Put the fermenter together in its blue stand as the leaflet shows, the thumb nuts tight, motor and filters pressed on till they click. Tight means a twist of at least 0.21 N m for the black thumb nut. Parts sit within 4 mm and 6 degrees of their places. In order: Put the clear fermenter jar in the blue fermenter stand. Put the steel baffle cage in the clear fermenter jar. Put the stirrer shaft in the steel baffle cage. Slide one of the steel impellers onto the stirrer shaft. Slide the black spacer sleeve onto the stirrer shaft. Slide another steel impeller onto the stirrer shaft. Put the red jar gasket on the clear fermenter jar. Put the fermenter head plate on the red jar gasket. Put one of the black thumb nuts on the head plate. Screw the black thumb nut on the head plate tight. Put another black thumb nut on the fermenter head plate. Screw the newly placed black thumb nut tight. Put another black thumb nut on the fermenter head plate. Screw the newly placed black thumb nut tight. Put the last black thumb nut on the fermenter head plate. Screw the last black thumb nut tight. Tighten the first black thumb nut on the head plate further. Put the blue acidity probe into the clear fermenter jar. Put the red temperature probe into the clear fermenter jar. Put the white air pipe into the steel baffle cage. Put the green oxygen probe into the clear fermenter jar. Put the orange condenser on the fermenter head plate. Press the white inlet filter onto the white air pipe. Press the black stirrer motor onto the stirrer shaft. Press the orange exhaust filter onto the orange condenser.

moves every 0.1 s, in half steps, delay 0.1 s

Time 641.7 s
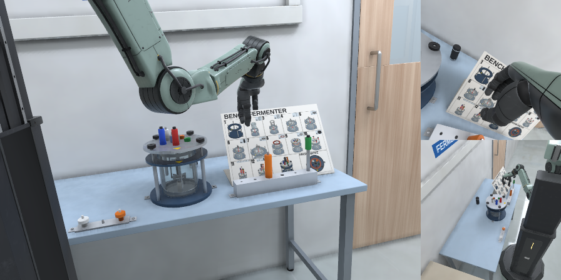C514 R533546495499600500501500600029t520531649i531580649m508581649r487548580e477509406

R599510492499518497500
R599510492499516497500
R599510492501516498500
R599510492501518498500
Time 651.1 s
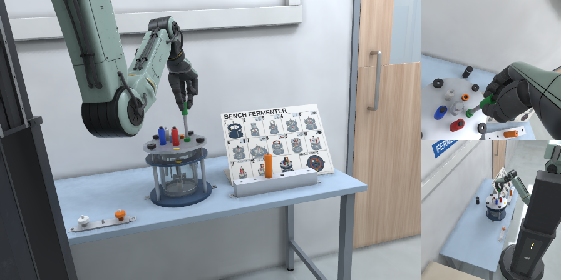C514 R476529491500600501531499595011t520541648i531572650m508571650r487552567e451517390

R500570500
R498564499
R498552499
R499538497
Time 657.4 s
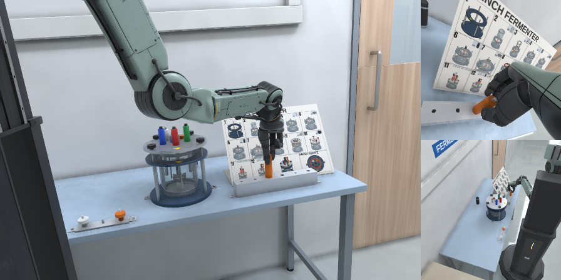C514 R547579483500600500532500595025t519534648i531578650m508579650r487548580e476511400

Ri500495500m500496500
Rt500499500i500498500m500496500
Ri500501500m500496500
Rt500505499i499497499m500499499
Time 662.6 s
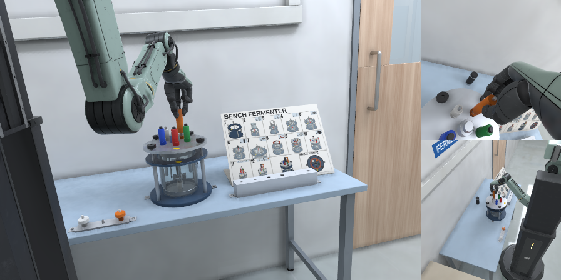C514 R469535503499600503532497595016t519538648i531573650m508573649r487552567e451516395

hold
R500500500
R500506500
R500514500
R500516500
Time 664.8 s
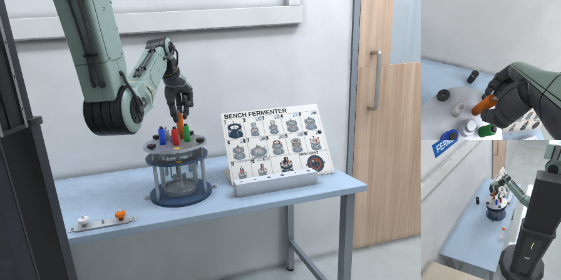C514 R469538503499600503532497595034t519530648i531583650m508582650r487550573e451516393

Rr500498505
hold
hold
hold
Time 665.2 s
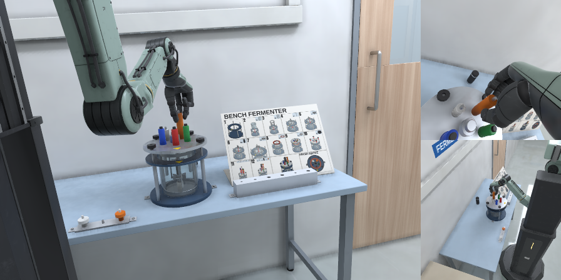C514 R469538503499600503532497595033t519530648i531582650m508582650r487548580e451516393

R501488498
R501468498
R497448498500498500500
R490432494500494500500
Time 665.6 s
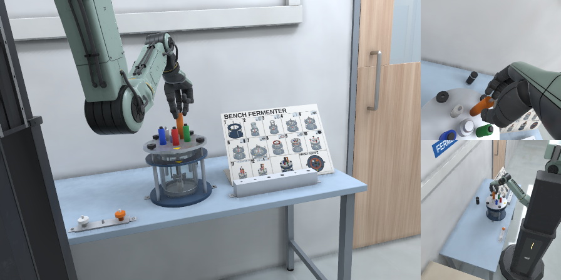C514 R469534502499600503532497595033t519530648i531582650m508582650r487548580e451516394

R472444480500486500500
R450480458497476501500
R435514445497468501500
R430534442500464500500
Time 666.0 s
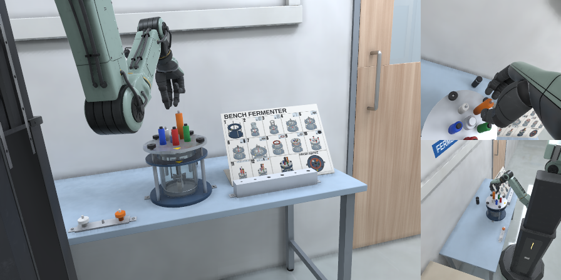C514 R462525496499600503518497598033t519530648i531582650m508582650r487548580e451516394

R431546443500464500500
R434554446497466501500
R435560449497468501500
R436562450499468502500
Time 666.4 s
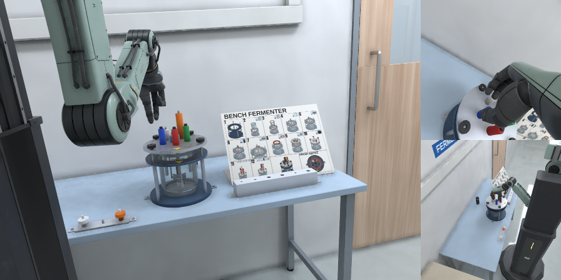C514 R446536484499600502492498600033t519530648i531582650m508582650r487548580e448517378

R437562448499468502500
R438564447499468502500
R437564448500470500500
R437564448500470500500
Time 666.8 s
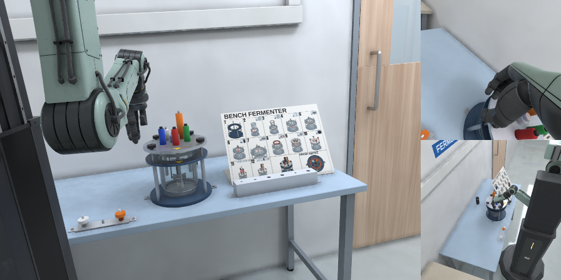C514 R433550472499600501468499595033t519530648i531582650m508582650r487548580e448516363

R437562448499468502500
R437562448499468502500
R437564448500468500500
R437564448500468500500
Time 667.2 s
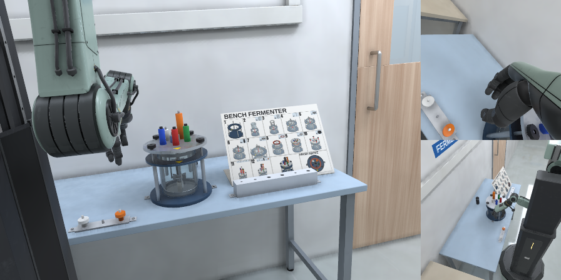C514 R419563460500600500446500584033t519530648i531582650m508582650r487548580e451515353

R437564448499470502500
R438562451499470502500
R440560452499470502500
R442558453499470502500
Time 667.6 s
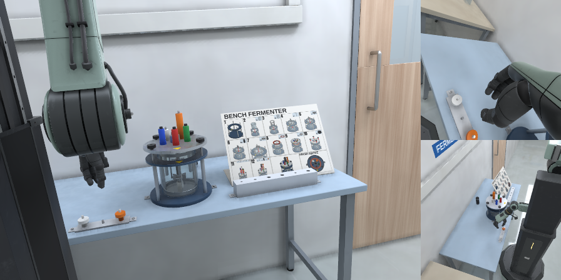C514 R405577449501600500428500569033t519530648i531582650m508582650r487548580e456513350

R452548459501476503500
R464536470501482503500
R480522482499488502500
R492508493
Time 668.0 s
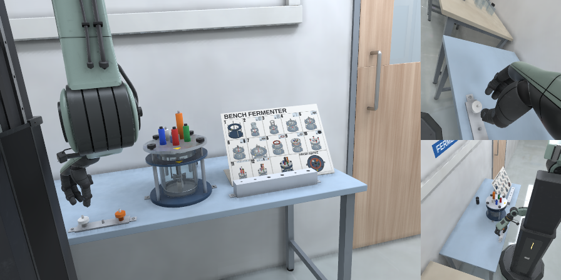C514 R396587441501600500417500556033t519530648i531582650m508582650r487548580e460513352

R498502499
hold
hold
R499520502t500496500i500503500m500504500
R497540501i500504500
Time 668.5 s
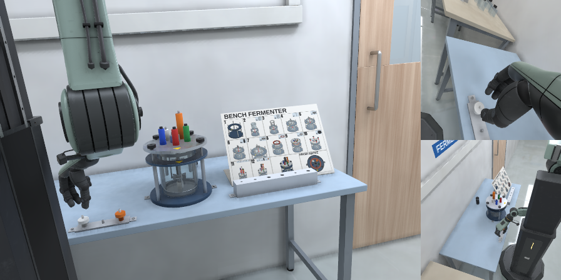C514 R395587441500600500416500555033t519530648i531582650m508582650r487548580e460514352

R497548501
R499548502
R500542500
R500532500
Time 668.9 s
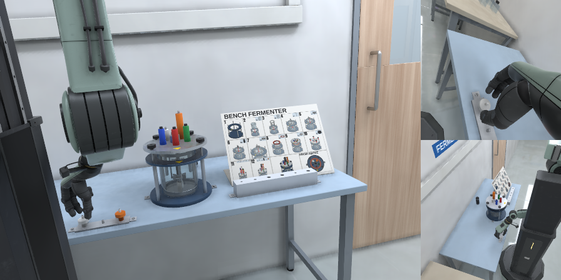C514 R395597441500600500416500555040t519527648i531586650m508586650r487548580e459514355

R500518500
hold
hold
hold
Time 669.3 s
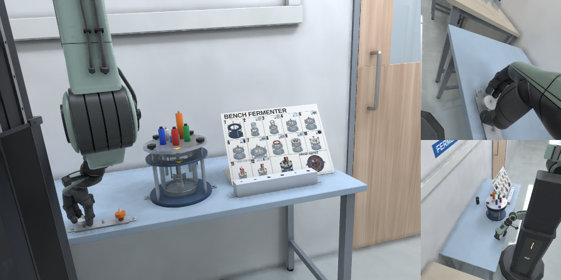C514 R395602441500600500416500555040t519527648i531586650m508586650r487548580e458515356

hold
hold
R501498498
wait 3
Rt501504500i500496500m500497500
Rt501505500i500494500m500495500
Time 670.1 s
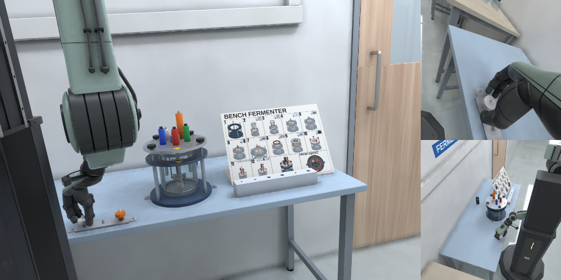C514 R395602441500600500416500555040t519527648i531586650m508586650r487548580e459515356

Rt500505500i500494500
Rt500504500i500494500m500495500
Rt500503500i500494500m500495500
Rt500503500i500494500m500495500
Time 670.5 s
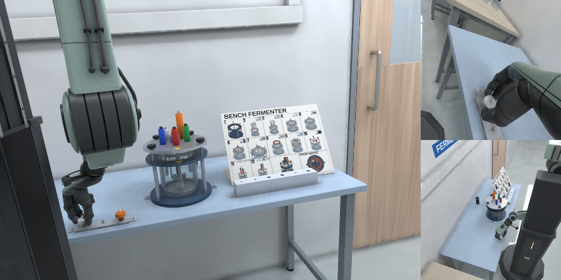C514 R395602441500600500416500555028t520532648i531579650m508580650r487548580e459515356

Rt500499500i500499500m500495500
Rt501511497i499494498m499495498r500500499
Rt502524493i498488496m499490496r500500496
Rt503529490i498486495m499488494
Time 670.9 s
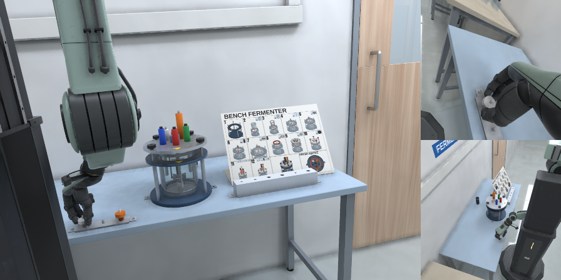C514 R395602441500600500416500555024t520533648i531576650m508577650r487548579e459515356

Rr500500496
Rt503528491i498485495m500487495r500500497
Rr500500497
Rt503529490i497484495m500486494r500500497
